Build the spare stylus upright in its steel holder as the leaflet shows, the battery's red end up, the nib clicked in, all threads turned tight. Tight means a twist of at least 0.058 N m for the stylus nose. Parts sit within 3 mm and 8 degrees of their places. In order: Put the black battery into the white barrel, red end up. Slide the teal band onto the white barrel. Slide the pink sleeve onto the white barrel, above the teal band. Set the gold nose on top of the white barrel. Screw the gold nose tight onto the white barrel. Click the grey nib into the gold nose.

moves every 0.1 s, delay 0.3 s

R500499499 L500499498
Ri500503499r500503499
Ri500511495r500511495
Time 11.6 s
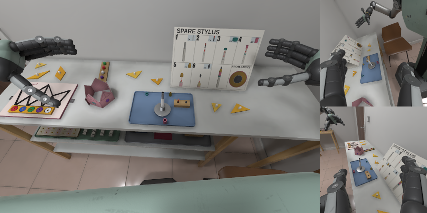C555 R580569337416527548546487588126t500425645i523574647m500574647r477574647e636588237 L438560318594535503487541410126t500576645i523426647m500426647r477426647e354558241

Ri500517491r500517491 L500500499
Ri500521487r500521487
Ri500517489r500517489
Ri500511492r500511492
Ri500507494r500507494
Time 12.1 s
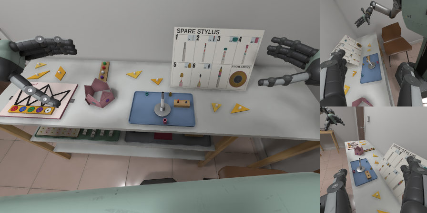C555 R580569337416527548546487588126t500425645i523589639m500574647r477589639e636588238 L438560318594535503487541410126t500576645i523426647m500426647r477426647e354558241

Ri500504496r500504496
hold
R499500499502499501500t500504500m500496500
R498500501506496502500t500507500m500493500
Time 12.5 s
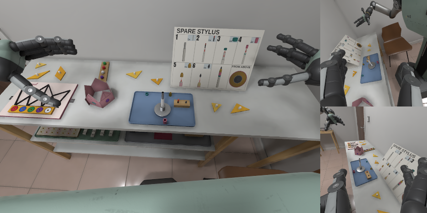C555 R580569337416527548546487588126t500424645i523600631m500574647r477600631e636588238 L438560318594535503487541410126t500576645i523426647m500426647r477426647e354558241

R495499503512492503500t500510500m500490500
R493500505518489505500t500511500m500490500
R490501508526486507500t500509500m500490500
R487501510533484508500t500508499m500490499
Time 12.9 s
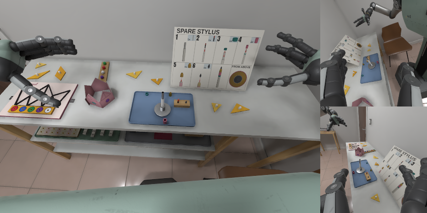C555 R579569338414522546543482589121t500429645i523602629m500568647r477602629e636588238 L438560318594535503487541410126t500576645i523426647m500426647r477426647e354558241

R485501512537486507500t500506499m500489499
R483502514538489506500t500506500m500489500
R480503514539491504500t500507500m500489499
R479503515538494503500t500508500m500489494
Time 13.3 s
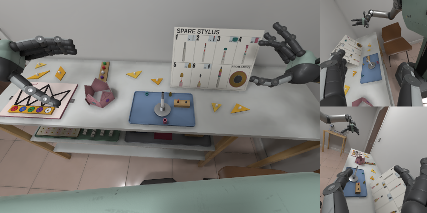C555 R574569341404496529527449582097t500440645i523602629m500555647r477602629e635590242 L438560318594535503487541410126t500576645i523426647m500426647r477426647e354558241

R478505516538496501500t500509500m500489489
R477507515537498499500t500509499m500489486
R478508514536499498500t500509496m500490490
R479509513535499497500t500509493m500490494
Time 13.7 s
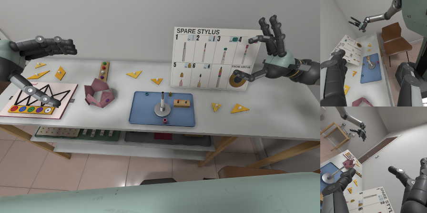C555 R564570349403479507523410537072t500448645i523602629m500539641r477602629e636585258 L438560318594535503487541410126t500576645i523426647m500426647r477426647e354558241

R481510512536499495500t500509490m500490498
R482511509535499494500t500509487m500494499
R484512507535499493500t500509490m500495500e494480529
R485512505536498492500t500509494m500495500e493479529
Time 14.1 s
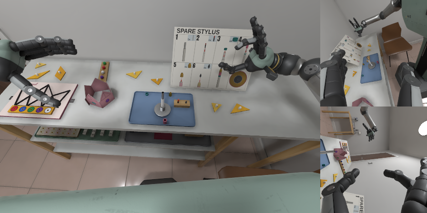C555 R556573354402481495519402491052t500458641i523602629m500528631r477602629e635579269 L438560318594535503487541410126t500576645i523426647m500426647r477426647e354558241

R485513504537496491500t500508498m500496500e492473528
R486514503537495490500t500507500e493470525
R487515502539493489500t500506500e492468524
R488516500540491488500t500502500m500499500e491469521
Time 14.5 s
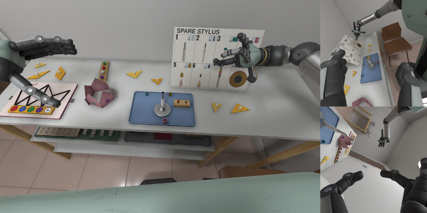C555 R548580357401499485511423437032t500471629i523602629m500520631r477602629e632567285 L438560318594535503487541410126t500576645i523426647m500426647r477426647e354558241

R489516499539490487500t500505498i500499501m500491496r500499501
R490518498539488486500t500501500i500501500m500501500r500501500
R490519497538485486500m500501500
R490519497538483485500t500502501m500504502
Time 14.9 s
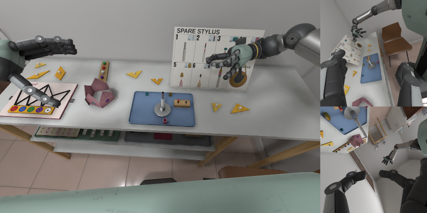C555 R544587358405522480511462408026t500475629i523602629m500519630r477602629e630557291 L438560318594535503487541410126t500576645i523426647m500426647r477426647e354558241

R490520496537481484500i500499501m500502501r500499501
R491521495536479484500
R490522494535477483500
R490522495533476482500
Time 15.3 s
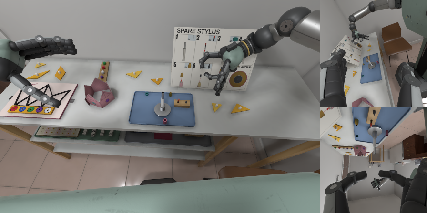C555 R540597357420557482535519408023t500478629i523603629m500519630r477603629e626544296 L438560318594535503487541410126t500576645i523426647m500426647r477426647e354558241

R489523495532474481500
R489523495530474480500e483482514
R489523495530473478500
R489522495529472476500
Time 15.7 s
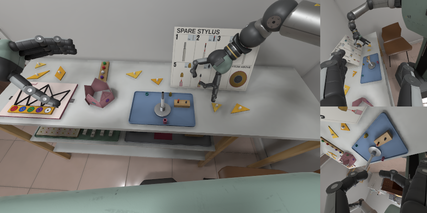C555 R537607356441580490568543440023t500479629i523603629m500519630r477603629e623538299 L438560318594535503487541410126t500576645i523426647m500426647r477426647e354558241

R490520495526473475500
R491518496523476475500
R492515498519480478500
R493514498515485483500
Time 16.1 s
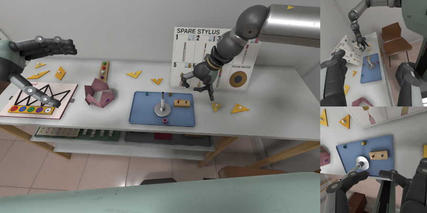C555 R532619354476596513597525499023t500479629i523603629m500519630r477603629e612529308 L438560318594535503487541410126t500576645i523426647m500426647r477426647e354558241

R494512498510490488500e471494515
R495509497505495493500
R497507498502498497500
R498505498
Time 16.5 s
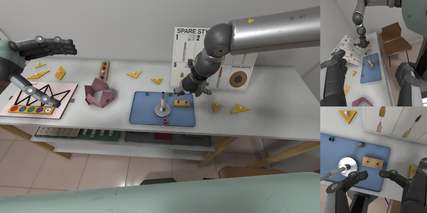C555 R530624354495595531597498524023t500479629i523603629m500519630r477603629e601526315 L438560318594535503487541410126t500576645i523426647m500426647r477426647e354558241

hold
hold
hold
hold
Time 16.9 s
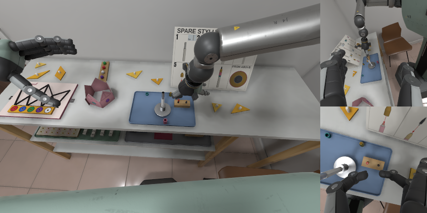C555 R528627354498594533596492527023t500479629i523603629m500519630r477603629e594525318 L438560318594535503487541410126t500576645i523426647m500426647r477426647e354558241

R501500500
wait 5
R502498498
hold
hold
hold
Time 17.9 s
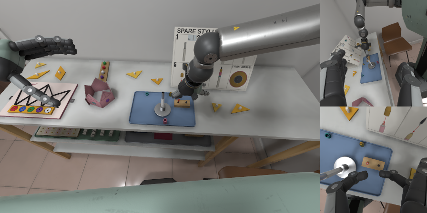C555 R528627354498594533596493527023t500479629i523603629m500519630r477603629e594526318 L438560318594535503487541410126t500576645i523426647m500426647r477426647e354558241

R498505501
R495511503
R494514504
R494514504
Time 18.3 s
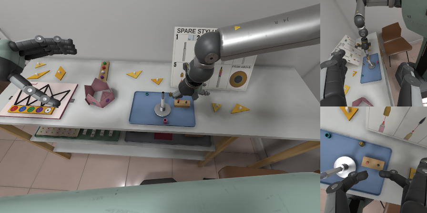C555 R528627354498594533596493527023t500479629i523603629m500519630r477603629e595525318 L438560318594535503487541410126t500576645i523426647m500426647r477426647e354558241

R494514505
R495515504
R497515503
R499515501t500502500m500498500
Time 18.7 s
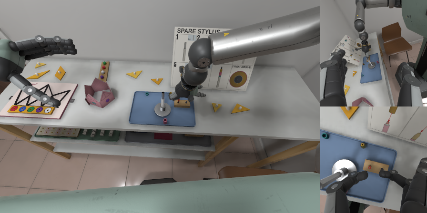C555 R525633356498594533596493527023t500479629i523603629m500519630r477603629e591529321 L438560318594535503487541410126t500576645i523426647m500426647r477426647e354558241

R499511500t500502499m500497499
R500508499t500501500m500499500
Rt500501499m500498499
R501501499t500503498i500498502m500495498r500498502
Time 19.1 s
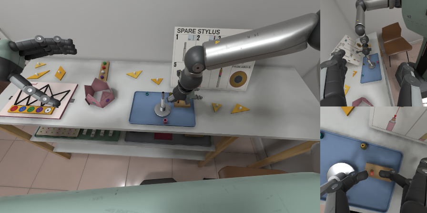C555 R524640358498594533596493527021t500479629i523603629m500518630r477603629e588534323 L438560318594535503487541410126t500576645i523426647m500426647r477426647e354558241

Rt500502500i500500499m500498501r500500499
Rt500504500m500496501
R501499499t500504501i500501499m500497501r500501499
Rm500495500
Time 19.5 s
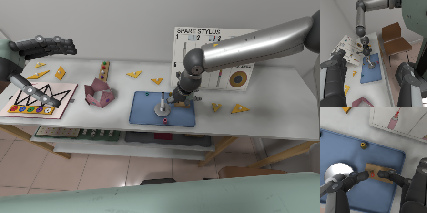C555 R523642358498594533596493527016t500481628i523602630m500515629r477602630e588535323 L438560318594535503487541410126t500576645i523426647m500426647r477426647e354558241

Rt500504500m500495500
Rt500504500m500495500
Rt500504500m500495500
Rt500500499m500498499
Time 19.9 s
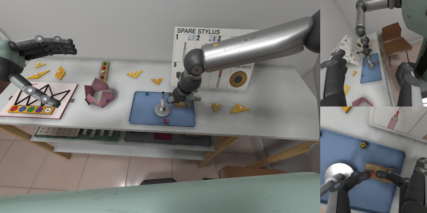C555 R523642357498594533596493527009t500485629i523600632m500511630r477600632e588535323 L438560318594535503487541410126t500576645i523426647m500426647r477426647e354558241

Rt500501498i500500499m500496497r500500499
Rt500503497i500496503m500493495r500496503
Rt500504497i500494505r500494505
Rt500505498i500494504m500493496r500494504
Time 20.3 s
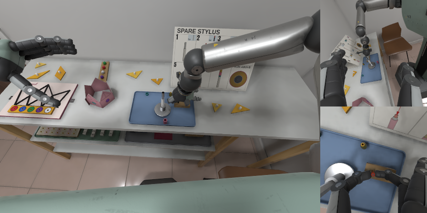C555 R523642358498594533596493527005t500486629i523600631m500509631r477600631e588535323 L438560318594535503487541410126t500576645i523426647m500426647r477426647e354558241

Ri500496503r500496503
Ri500497502r500497502
Ri500495503r500495503
R501498499i500497502r500497502
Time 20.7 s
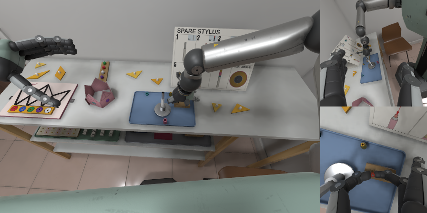C555 R523642357498594533596493527003t500487628i523592638m500508630r477592638e588535323 L438560318594535503487541410126t500576645i523426647m500426647r477426647e354558241

R501493499i500497502r500497502
R501486499i500496502r500496502
R501478499i500498501r500498501
R501470499i500498501r500498501
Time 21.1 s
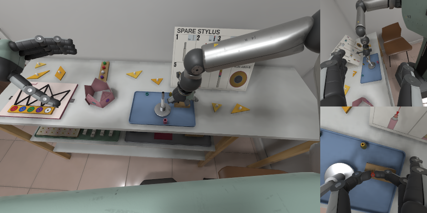C555 R523640357498594533596493527003t500487628i523588640m500508630r477588640e588535323 L438560318594535503487541410126t500576645i523426647m500426647r477426647e354558241

R500461499i500497501r500497501e502476493
R499453498e500471491
R497450497e499471490
R494450495i500496502r500496502e498472490
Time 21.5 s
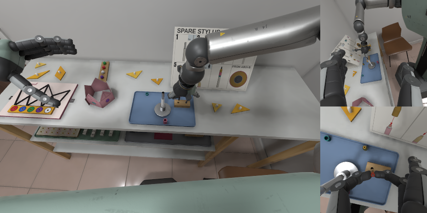C555 R524631357498594533596493527003t500487628i523585642m500508630r477585642e589530321 L438560318594535503487541410126t500576645i523426647m500426647r477426647e354558241

R488453492e492473491
R481457489e483468491
R471472483e471470495
R464488479e464481502
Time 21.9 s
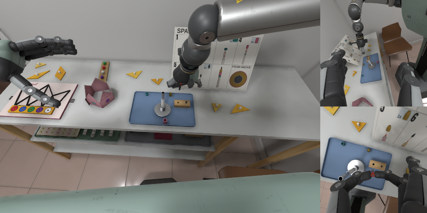C555 R521609356497594534596493527003t500487628i523581644m500508630r477581644e590517317 L438560318594535503487541410126t500576645i523426647m500426647r477426647e354558241

R470504482
R480512488
R492512494
R499507497
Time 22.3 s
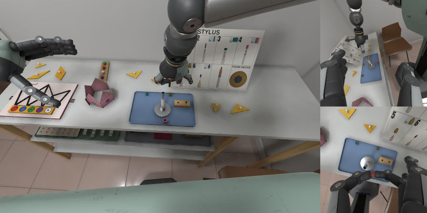C555 R508600349498594534596493527003t500487628i523579645m500508630r477579645e579506315 L438560318594535503487541410126t500576645i523426647m500426647r477426647e354558241

hold
R501500499
hold
hold
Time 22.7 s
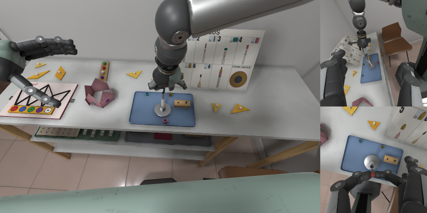C555 R504604347498594534596493527003t500487628i523579645m500508630r477579645e573507317 L438560318594535503487541410126t500576645i523426647m500426647r477426647e354558241

hold
hold
hold
R501500499
R500502501
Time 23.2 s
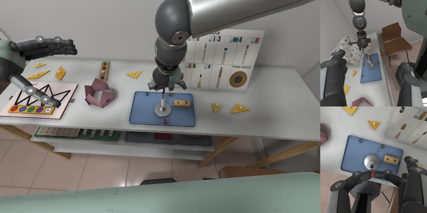C555 R504604347498594534596493527003t500487628i523579645m500508630r477579645e573507317 L438560318594535503487541410126t500576645i523426647m500426647r477426647e354558241

R500503502
R500503502
R500504502
R500504502
R501504501
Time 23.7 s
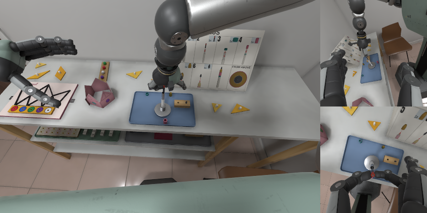C555 R504605348498594534596493527003t500487628i523579645m500508630r477579645e573508318 L438560318594535503487541410126t500576645i523426647m500426647r477426647e354558241

R501504499
R501504499
R501504499
R501505499
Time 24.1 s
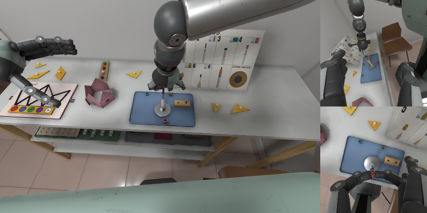C555 R504608349498594533596493527003t500487628i523579645m500508630r477579645e572510319 L438560318594535503487541410126t500576645i523426647m500426647r477426647e354558241

R501505499
R501505499
R501504499
R501504499
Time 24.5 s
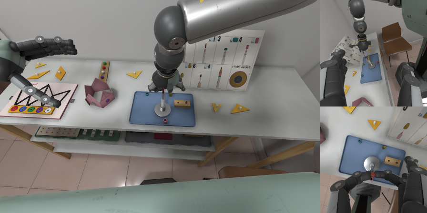C555 R503610349498594534596493527003t500487628i523579645m500508630r477579645e572511319 L438560318594535503487541410126t500576645i523426647m500426647r477426647e354558241

R501504499
R501504499
R502504499
R502503499
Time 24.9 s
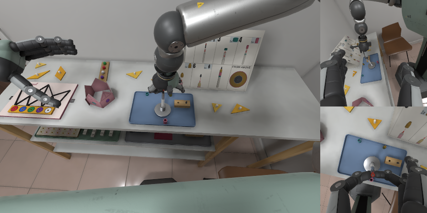C555 R503612349498594534596493527003t500487628i523579645m500508630r477579645e571512320 L438560318594535503487541410126t500576645i523426647m500426647r477426647e354558241

R501501499
hold
hold
hold
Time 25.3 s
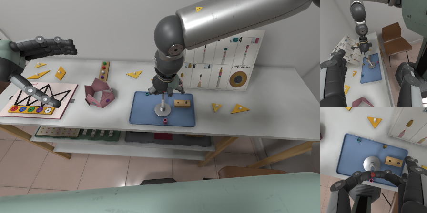C555 R504614349498594534596493527003t500487628i523579645m500508630r477579645e571513321 L438560318594535503487541410126t500576645i523426647m500426647r477426647e354558241

Rt500502499m500496499
Rt500501500m500499500
R501498499t500499500m500501500
R501497499
R501491499t500498500m500501499
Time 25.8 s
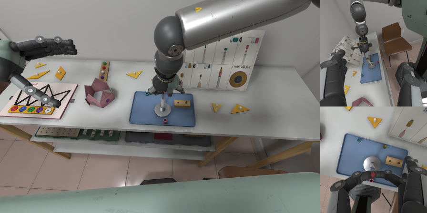C555 R503614349498594534596493527004t500487629i523579645m500509631r477579645e571513321 L438560318594535503487541410126t500576645i523426647m500426647r477426647e354558241

R500486501m500501499
R492494511497502500500t500494500i500502499m500505499r500502499
R482508523494504500500t500492500i500512493m500510500r500512493
R477521530491506500500t500491501i500518489m500511501r500518489
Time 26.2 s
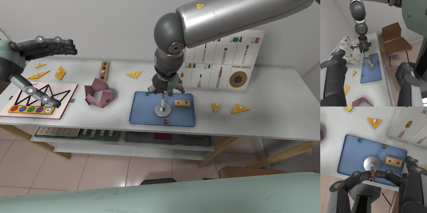C555 R503611349498594534596493527007t500485629i523579645m500510630r477579645e572512320 L438560318594535503487541410126t500576645i523426647m500426647r477426647e354558241

R476527532489507500500t500495500i500518488r500518488
R477529530489508500500i500512491r500512491
R478530528489508501500i500508494r500508494
R480534526490508502500
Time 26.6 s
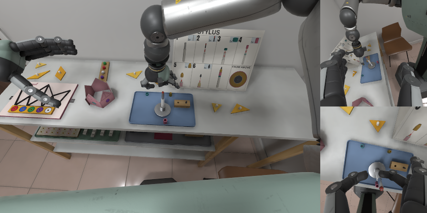C555 R495617359500597523598495521024t500478629i523592638m500519630r477592638e563517323 L438560318594535503487541410126t500576645i523426647m500426647r477426647e354558241

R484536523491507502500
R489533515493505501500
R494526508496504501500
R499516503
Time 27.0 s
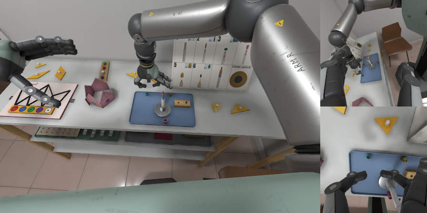C555 R486631371501600506600498510027t500477629i523602630m500522631r477602630e545531327 L439560318594535503487541410126t500576645i523426647m500426647r477426647e355558241

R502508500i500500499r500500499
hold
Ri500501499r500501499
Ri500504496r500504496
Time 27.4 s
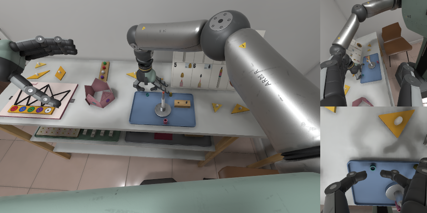C555 R483642374500600500600500505028t500476629i523602630m500522631r477602630e535542326 L439560318594535503487541410126t500576645i523426647m500426647r477426647e355558241

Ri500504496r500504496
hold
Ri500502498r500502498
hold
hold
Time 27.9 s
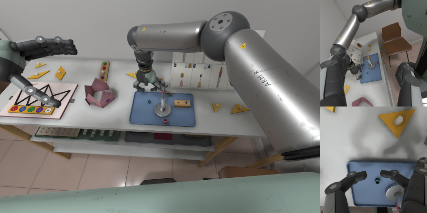C555 R483642374500600500600500505028t500476629i523600632m500522631r477600632e535542326 L439560318594535503487541410126t500576645i523426647m500426647r477426647e355558241

R502496493500497500500
R503493487500493499500
R505494480500489498500
R506498474500487497500
R506501474501488498500
R505502478501491499500
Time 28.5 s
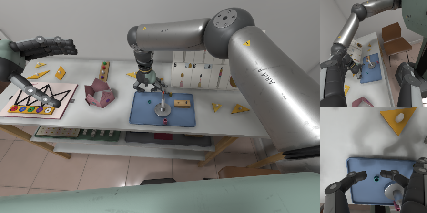C555 R484640371501600500599499512028t500476629i523599632m500522631r477599632e538539327 L439560318594535503487541410126t500576645i523426647m500426647r477426647e355558241

R504504487500495499500
R502504495
hold
hold
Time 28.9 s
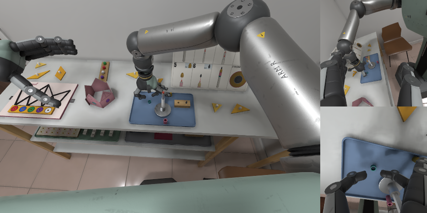C555 R486641362504600502596496527028t500476629i523599632m500522631r477599632e542536327 L439560318594535503487541410126t500576645i523426647m500426647r477426647e355558241

hold
hold
hold
R501501499
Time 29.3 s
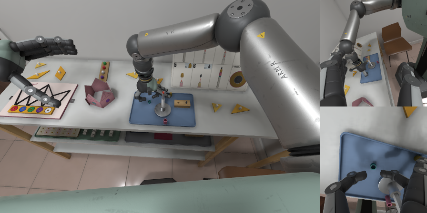C555 R486642360504600502596495528028t500476629i523599632m500522631r477599632e542537327 L439560318594535503487541410126t500576645i523426647m500426647r477426647e355558241

R501503499
R502504499
R502505499
R502505499
R501505499
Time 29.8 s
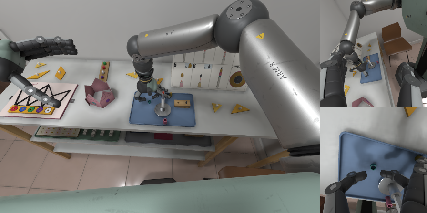C555 R486644360504600501596495528028t500476629i523599632m500522631r477599632e542538327 L439560318594535503487541410126t500576645i523426647m500426647r477426647e355558241

R501504499
R501504499
R502505499
R502505499
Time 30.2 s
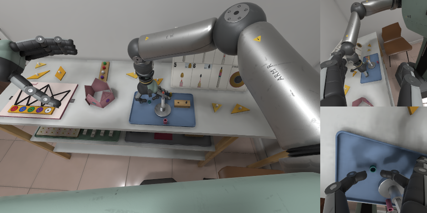C555 R486646360504600501596495528028t500476629i523599632m500522631r477599632e542539327 L439560318594535503487541410126t500576645i523426647m500426647r477426647e355558241

R501505500
R500505500
R500505499
R501504499
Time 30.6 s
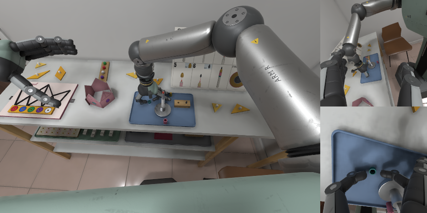C555 R486649361504600501596495528028t500476629i523599632m500522631r477599632e541541328 L439560318594535503487541410126t500576645i523426647m500426647r477426647e354558241

R501499499
R502498499t500499501
hold
hold
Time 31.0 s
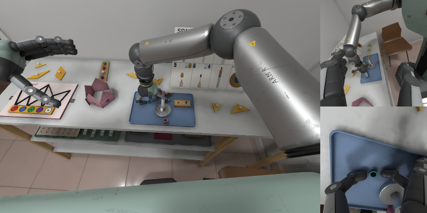C555 R486650361504600502596496528027t500477628i523599632m500522631r477599632e541542328 L439560318594535503487541410126t500576645i523426647m500426647r477426647e355558241

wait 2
R501500499t500501500m500499500
R501501499m500497499
Rt500503499i500501499m500494498r500501499
Rt500505498i500497502m500492496r500497503
Rt500505498i500494505m500493497r500494505
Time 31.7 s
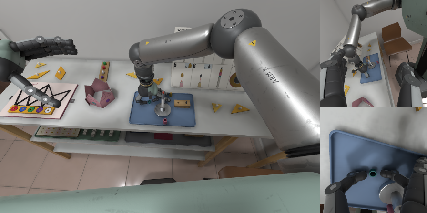C555 R486650361504600502596495528026t500477628i523599632m500521630r477599632e541542328 L439560318594535503487541410126t500576645i523426647m500426647r477426647e355558241

Rt500505499i500494504r500494505
Rt500504500i500495504m500497500r500494505
Rt500504500i500494504m500497500r500494504
Rt500504499i500493505m500496499r500494504
